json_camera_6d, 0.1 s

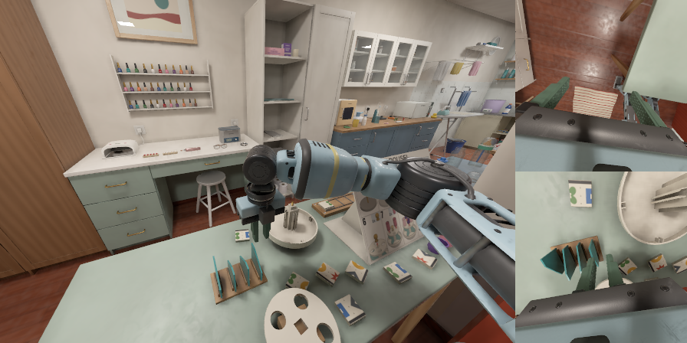R 8 170 463, 1 89 45, 92 -18 35, 20. L -478 299 89, -1 89 45, 93 -16 33, 110. Base. Camera 476, 0 -90 -44
{"right": {"position": [0.008, 0.170, 0.463], "rotation": [-0.390, -0.408, 0.826, 0.921, -0.181, 0.346], "gripper": 0.020}, "left": {"position": [-0.478, 0.299, 0.089], "rotation": [-0.372, -0.418, 0.829, 0.928, -0.162, 0.335], "gripper": 0.110}, "base": [0.000, 0.000, 0.000]}

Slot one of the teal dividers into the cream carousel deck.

{"right": {"position": [-0.003, 0.181, 0.453], "rotation": [-0.395, -0.407, 0.823, 0.919, -0.177, 0.353], "gripper": 0.020}, "left": {"position": [-0.478, 0.298, 0.089], "rotation": [-0.372, -0.419, 0.828, 0.928, -0.162, 0.335], "gripper": 0.110}, "base": [0.000, 0.000, 0.000]}
